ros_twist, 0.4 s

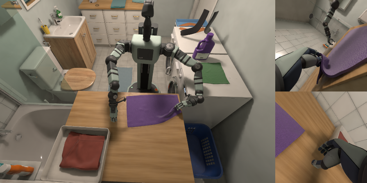R 705 -163 872, -6 -2 -100, 99 10 -6, 35, tips 13 16 105, 17 63 105, 3 64 105, -11 64 102. L 545 323 851, 32 -64 -70, -32 62 -72, 0, tips 19 -56 98, 17 -65 105, 4 -40 103, -11 -53 102. Base. Camera 1109 62 1821, -58 -8 -81, -13 99 0

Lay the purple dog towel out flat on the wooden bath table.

right_twist: {linear: {x: 0.000, y: 0.000, z: 0.000}, angular: {x: 0.00, y: 0.00, z: 0.00}}
right_gripper: {position: 0.035}
right_thumb: {thumb_x: 0.000, thumb_y: 0.000, thumb_z: 0.000}
right_index: {index_x: 0.000, index_y: 0.000, index_z: 0.000}
right_middle: {middle_x: 0.000, middle_y: 0.000, middle_z: 0.000}
right_ring: {ring_x: 0.000, ring_y: 0.000, ring_z: 0.000}
left_twist: {linear: {x: 0.001, y: -0.002, z: -0.008}, angular: {x: 0.00, y: 0.00, z: 0.00}}
left_gripper: {position: 0.000}
left_thumb: {thumb_x: 0.000, thumb_y: 0.000, thumb_z: 0.000}
left_index: {index_x: 0.000, index_y: 0.000, index_z: 0.000}
left_middle: {middle_x: 0.000, middle_y: 0.000, middle_z: 0.000}
left_ring: {ring_x: 0.000, ring_y: 0.000, ring_z: 0.000}
cmd_vel: {linear: {x: 0.000, y: 0.000}, angular: {z: 0.000}}
